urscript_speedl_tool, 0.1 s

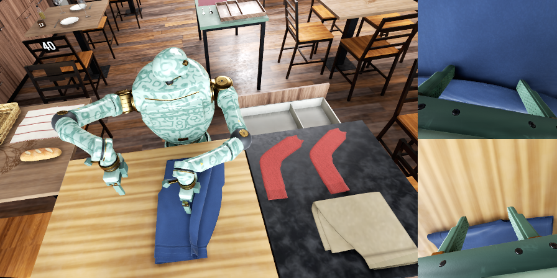R -407 817 537, 0 100 0, -9 0 100, 70. L -156 959 539, 0 100 0, 18 0 98, 110. Base. Camera 1780, -6 74 67, 100 9 0

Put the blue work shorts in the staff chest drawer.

speedl(in_tool([0.000, 0.000, 0.000, 0.00, 0.00, 0.00]), a=5) # right
rq_move(93) # right
speedl(in_tool([-0.062, -0.003, 0.008, 0.00, 0.00, 0.00]), a=5) # left
rq_move(0) # left
set_base([0.000, 0.000, 0.00])
